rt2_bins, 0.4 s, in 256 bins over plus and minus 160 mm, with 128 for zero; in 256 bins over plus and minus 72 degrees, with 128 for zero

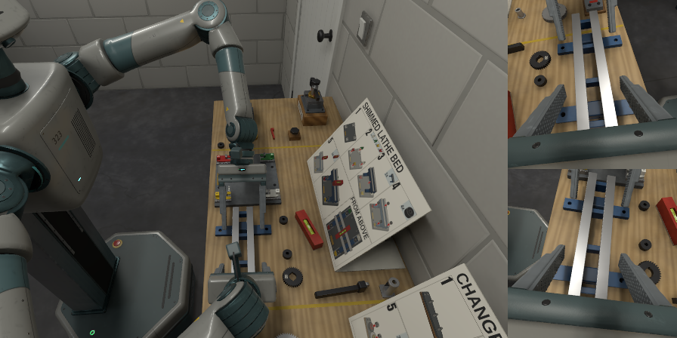R 539 -276 70, 2 64 -77, 100 -3 0, 92. L 544 -147 68, -3 -71 -71, -100 3 1, 92. Base. Camera 545 -615 769, 4 69 -72, 100 -6 0

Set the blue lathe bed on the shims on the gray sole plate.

0 128 128 120 128 128 128 72 128 128 120 128 128 128 72 128 128 128
